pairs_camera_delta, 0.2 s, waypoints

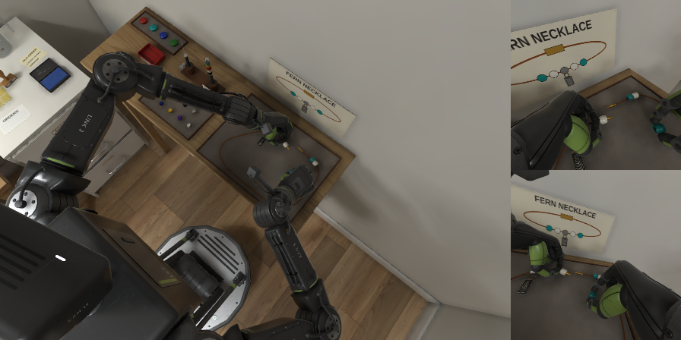R 112 7 888, -1 -14 99, 84 -53 -6, 4, tips 16 32 124, 16 58 126, 6 45 65, -10 42 58, -21 40 53. L 87 -87 943, 25 64 72, -77 59 -25, 0, tips 18 -42 106, 19 -54 108, 7 -44 66, -10 -42 59, -22 -41 53. Base. Camera 1795, -1 -30 -95

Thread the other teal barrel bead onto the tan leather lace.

R: position x=+6 y=-25 z=+10 rotation rx=+1.4 ry=+1.5 rz=-8.9 grip=-4 thumb thumb_x=+1 thumb_y=+11 thumb_z=-3 index index_x=+2 index_y=-10 index_z=-4 middle middle_x=+0 middle_y=+0 middle_z=-1 ring ring_x=+0 ring_y=+1 ring_z=-2 little little_x=+0 little_y=+0 little_z=+0 | L: position x=+1 y=+0 z=+0 rotation rx=-0.5 ry=-0.2 rz=-0.6 thumb thumb_x=+0 thumb_y=-2 thumb_z=-2 index index_x=+0 index_y=+2 index_z=-1 middle middle_x=+0 middle_y=+0 middle_z=-1 ring ring_x=+0 ring_y=+0 ring_z=+0 little little_x=+0 little_y=+0 little_z=-1 | base forward=+0 left=+0 turn_left=+0.0
